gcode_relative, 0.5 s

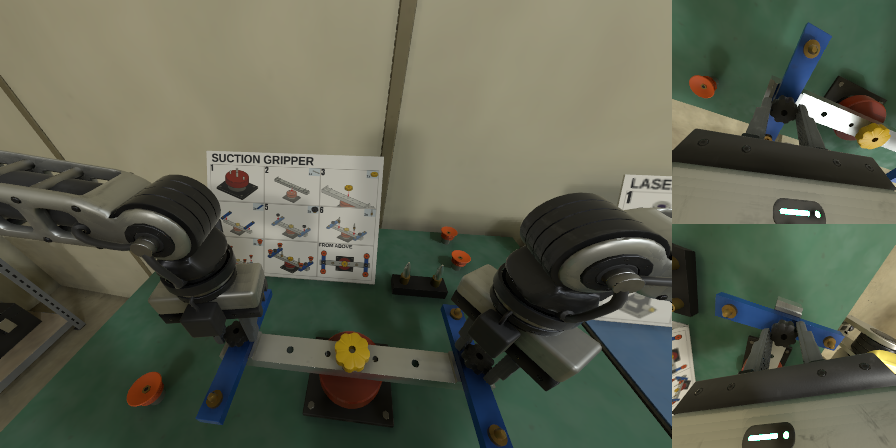R 273 -171 127, 0 0 -100, -85 -53 0, 35. L 276 169 126, 0 0 -100, 17 -98 0, 35. Base. Head 5 38. Camera 126 8 453, 79 7 -61, 9 -100 0

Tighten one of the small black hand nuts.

T1 G91 G1 X0.0 Y0.2 Z-0.3 A-0.1 B-0.2 C-59.3 S18.7
T2 G91 G1 X0.0 Y0.0 Z0.0 A0.0 B0.0 C-57.6 S19.4
